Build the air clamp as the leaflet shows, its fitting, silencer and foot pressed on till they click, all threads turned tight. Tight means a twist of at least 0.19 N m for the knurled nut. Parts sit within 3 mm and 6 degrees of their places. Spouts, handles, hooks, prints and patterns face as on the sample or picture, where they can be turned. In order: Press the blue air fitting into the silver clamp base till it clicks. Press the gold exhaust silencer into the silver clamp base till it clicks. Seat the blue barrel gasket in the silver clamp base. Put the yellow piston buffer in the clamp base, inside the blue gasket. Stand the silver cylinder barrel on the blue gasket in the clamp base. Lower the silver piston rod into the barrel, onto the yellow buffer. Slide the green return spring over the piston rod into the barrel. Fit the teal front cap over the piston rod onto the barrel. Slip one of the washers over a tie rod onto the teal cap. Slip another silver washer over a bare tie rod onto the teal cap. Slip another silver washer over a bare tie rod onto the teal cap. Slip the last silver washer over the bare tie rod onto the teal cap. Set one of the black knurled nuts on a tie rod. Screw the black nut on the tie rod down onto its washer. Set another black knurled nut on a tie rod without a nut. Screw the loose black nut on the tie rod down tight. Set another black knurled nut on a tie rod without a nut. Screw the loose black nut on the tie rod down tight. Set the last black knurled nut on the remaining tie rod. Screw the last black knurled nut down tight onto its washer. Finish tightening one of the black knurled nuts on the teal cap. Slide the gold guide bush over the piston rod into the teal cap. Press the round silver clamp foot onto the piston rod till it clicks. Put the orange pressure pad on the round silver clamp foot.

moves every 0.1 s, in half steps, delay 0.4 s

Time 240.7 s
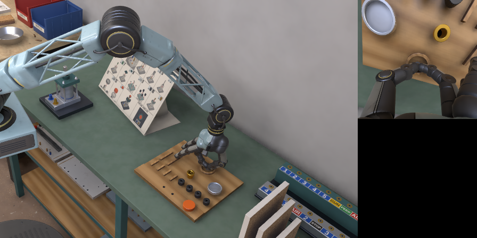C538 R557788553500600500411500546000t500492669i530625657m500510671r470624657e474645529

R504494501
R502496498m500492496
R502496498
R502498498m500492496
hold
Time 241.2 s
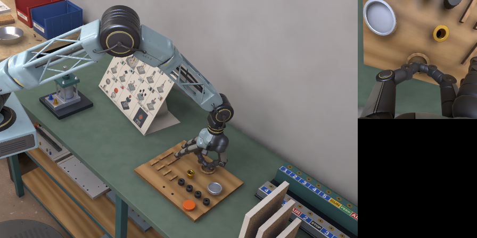C538 R557787553500600500411500546000t500493669i530625657m500511671r470624657e474644529

Rm500492496
hold
Rm500492496
Rt500487503m500505491
R500506500t500462499m500507490
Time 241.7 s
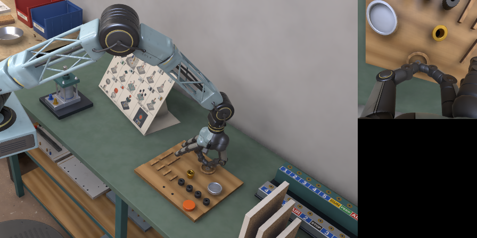C538 R557785553500600500411500546000t500493669i530625657m500512670r470624657e473644529

R500510500t500467494
R500512500t500480487
R500512498t500497489
Rt500504494m500499500
R502506498t500505499m500499500
Rt500505501
R502504500t500505501
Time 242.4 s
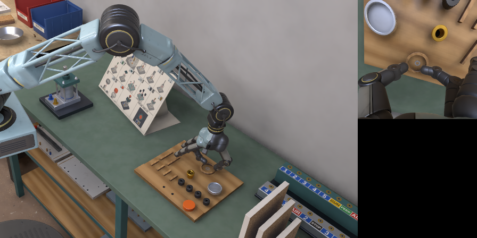C538 R556786553500600500411500546030t500465664i530625657m500518660r470624657e474644529

Rt500505501
Rt500507500
Rt500506500
Rt500506500
Rt500501499m500499499
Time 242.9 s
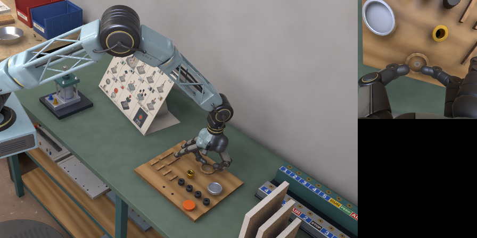C538 R556787553500600500411500546023t500471658i530625657m500517660r470624657e474644529

Rt500502498i500497503m500495497r500498503
Rt500502500i500501500m500501500r500501500
Rt500502499i500499501m500498499r500499501
Rt500502501i500501499m500503502r500501499
hold
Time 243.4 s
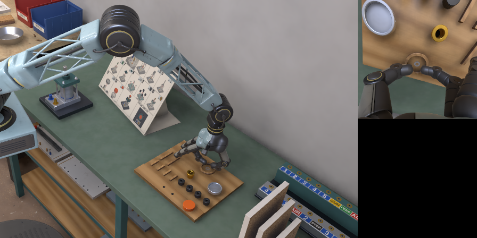C538 R556787553500600500411500546016t500478658i530625657m500517660r470624657e474644529

Rm500502501
Rm500497501
Rm500497501
Rm500497501
Rm500497501
Rm500497501
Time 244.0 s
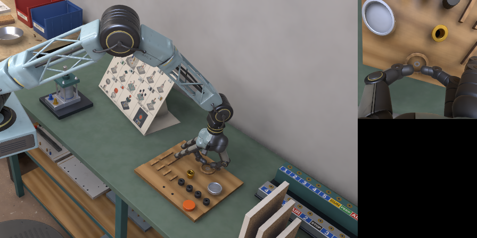C538 R556787553500600500411500546014t500480658i530623659m500517660r470624657e474644529

Rm500497501
Rm500497501
Rm500497501
Rm500497501
Rm500497501
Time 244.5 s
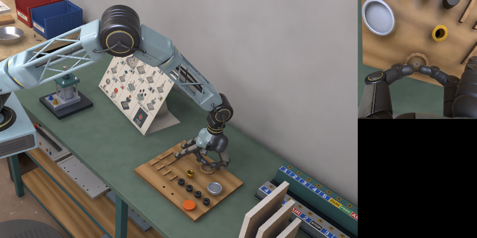C538 R556787553500600500411500546009t500480658i530623659m500513662r470625657e474644529

Rm500498501
Rm500499501
Rm500500502
Rm500501502
Rm500501502
Rm500502502
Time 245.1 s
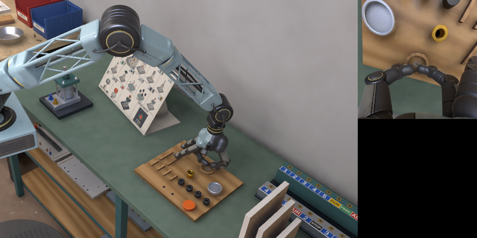C538 R556787553500600500411500546004t500481658i530623659m500509665r470625657e474644529

R502504498
Rm500502502
hold
Rm500502502
hold
Rm500502502
hold
Rm500502502
hold
Rm500502502
hold
R502508498
R504512499
R504514499
Rm500502501
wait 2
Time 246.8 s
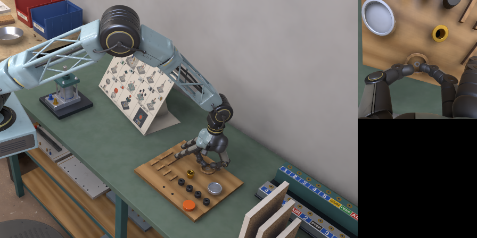C538 R556787553500600500411500546010t500481658i530623659m500514672r470625657e474644529

R502508498
R505508497
R507508497
R507508497
Rm500502501
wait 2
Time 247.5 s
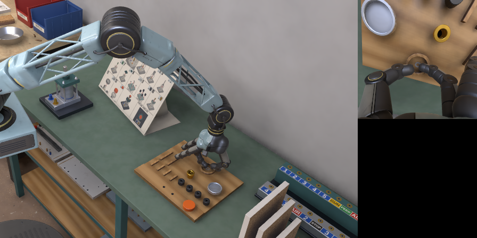C538 R557788553500600500411500546009t500481658i530623659m500513671r470625657e475646528

R507508497
R509508498
R507508497m500500501
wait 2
R500508498m500499501
R500508500
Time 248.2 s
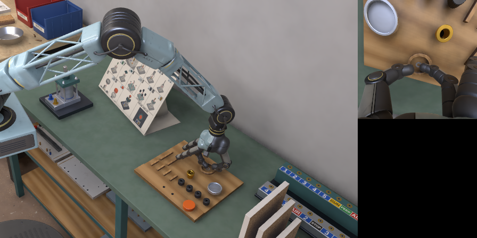C538 R558788552500600500411500546011t500481658i530623659m500515672r470625657e475646528

R500508500
hold
Rm500502501
Rm500503502
Rm500504502
Rt500502502
